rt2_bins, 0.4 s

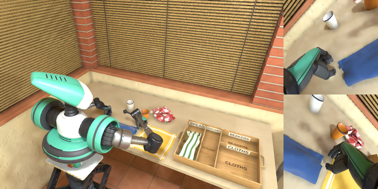R 528 -156 829, -10 1 -100, 100 -1 -10, 25, tips 15 27 124, 21 67 125, 4 67 125, -12 67 122, -27 69 109. L 525 154 829, -9 -1 -100, -100 -1 9, 26, tips 15 -26 124, 21 -68 125, 4 -67 126, -12 -68 121, -28 -70 109. Base. Camera -548 -716 1915, 76 38 -54, 44 -90 -1

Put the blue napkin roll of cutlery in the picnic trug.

0 121 120 150 127 113 128 158 128 126 128 128 130 128 128 130 128 128 130 128 128 131 128 123 140 150 127 114 128 155 128 131 128 128 125 128 128 125 128 128 125 128 128 125 128 128 128 128
